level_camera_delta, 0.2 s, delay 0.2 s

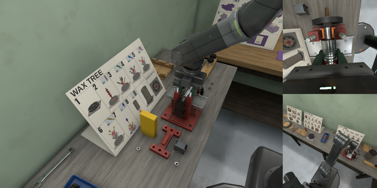R 163 516 521, 0 100 0, 84 0 -54, 44. Camera 626, -3 69 72, 100 5 0

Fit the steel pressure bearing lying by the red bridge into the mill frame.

R500495500500500500514
